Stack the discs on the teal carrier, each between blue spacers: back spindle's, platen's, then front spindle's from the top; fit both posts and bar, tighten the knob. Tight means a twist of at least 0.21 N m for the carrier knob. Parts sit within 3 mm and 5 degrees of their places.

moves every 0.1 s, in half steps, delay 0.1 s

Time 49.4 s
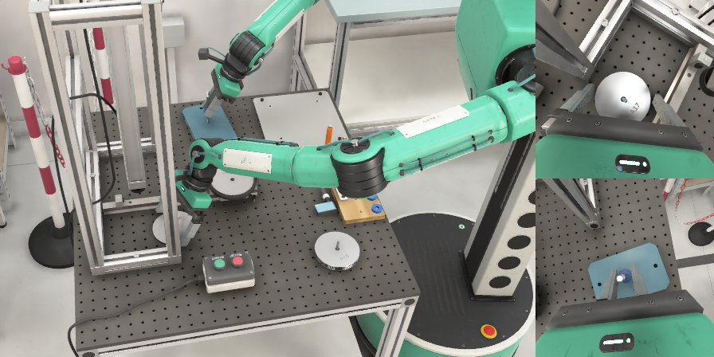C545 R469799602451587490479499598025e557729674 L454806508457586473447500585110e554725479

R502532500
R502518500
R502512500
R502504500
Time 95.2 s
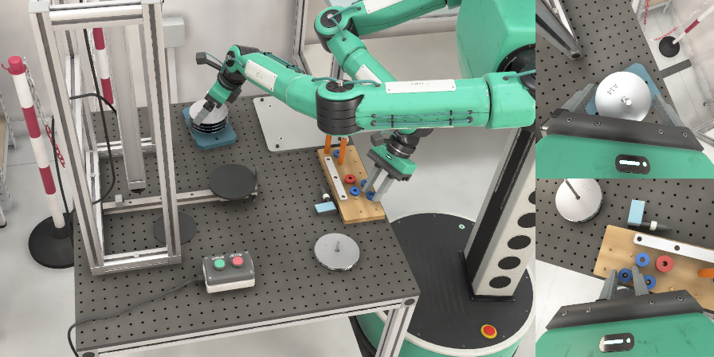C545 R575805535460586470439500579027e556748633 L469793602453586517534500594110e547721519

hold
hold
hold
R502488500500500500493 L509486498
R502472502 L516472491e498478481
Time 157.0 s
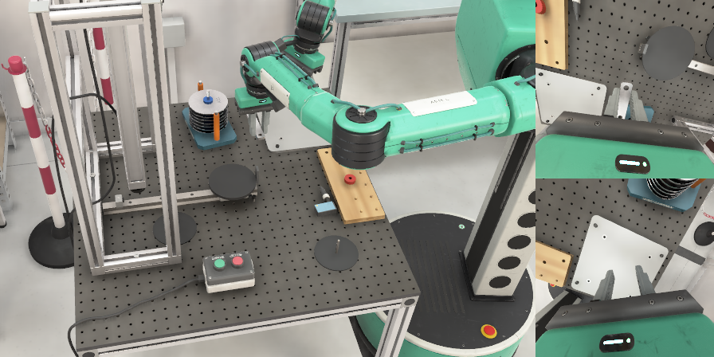C545 R532783607483598492425493565040e568720697 L500775565500600500405500470019e549707489

R561504404506470493500 L429472575500494502500
R551504400506472493500 L429474575502496502500
R548502398506472493500 L435490568502496502500
R546502397505472495500 L441508557500496502500
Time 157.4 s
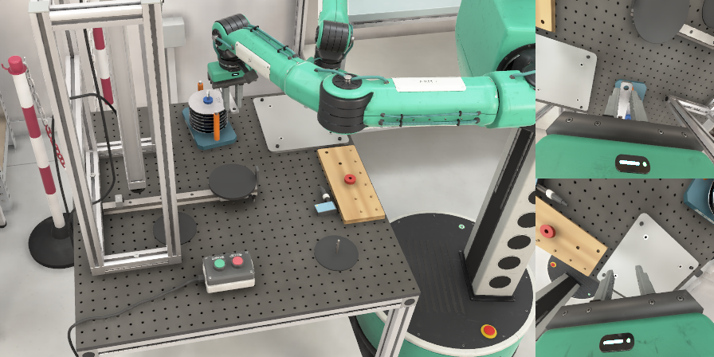C545 R544784586490599494412494546040e557722678 L484769582500600501406501466019e546707514

R546502397505474495500 L458516536499496504500
R546504399507474495500 L476516519
R547516402505472495500 L491510504
R547532410505474495500
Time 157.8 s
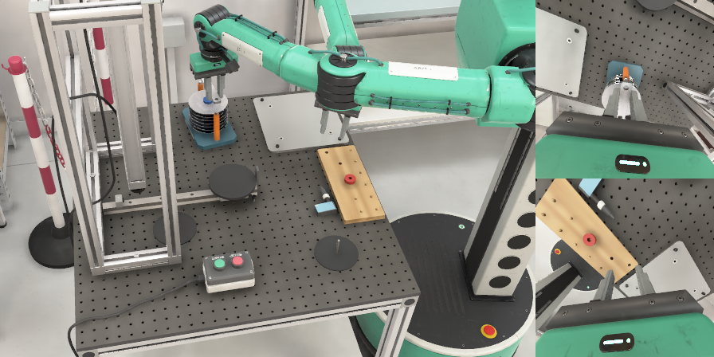C545 R554785563495600497404496527040e550724654 L476773589500600500407500464019e547710528

R545550430505478495500
R539560449503482496500
R527550471500490498500
R515532487500496500500
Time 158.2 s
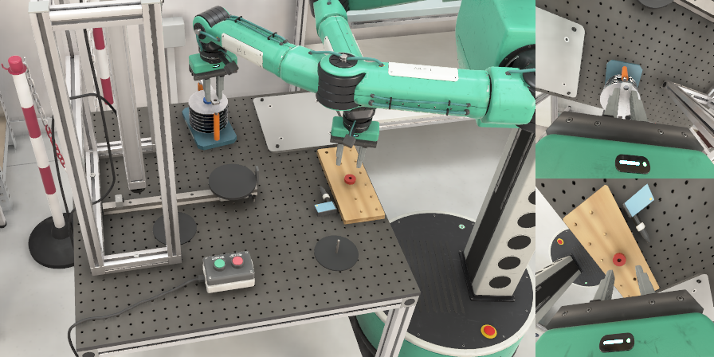C545 R563797549499600501401499511040e550731639 L476773589499600500407499464019e547710528

R507514497500498500500
R504504501
hold
hold
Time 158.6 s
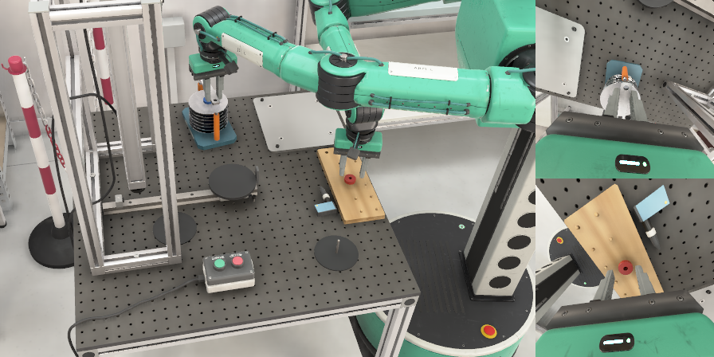C545 R564800548499600501400499510040e551732638 L476773589499600500407499464019e547710528

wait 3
R500498498
hold
hold
R502500500
hold
hold
R502498500
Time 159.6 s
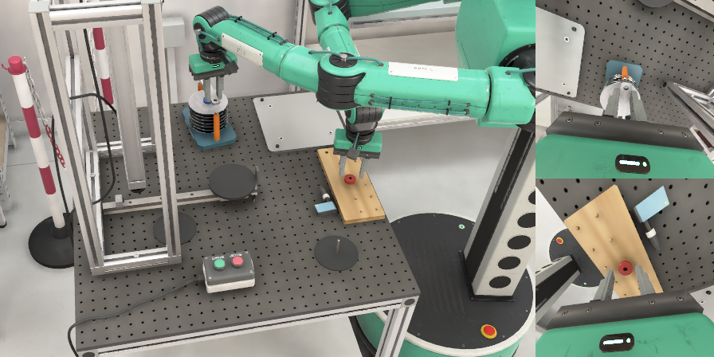C545 R564800548499600501400499510040e551733638 L476773589499600500407499464019e547710528

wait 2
R502508500 L504500499
R500516500498500500500 L506506499
R500518500 L506512499
R500516500 L504514499502500500500
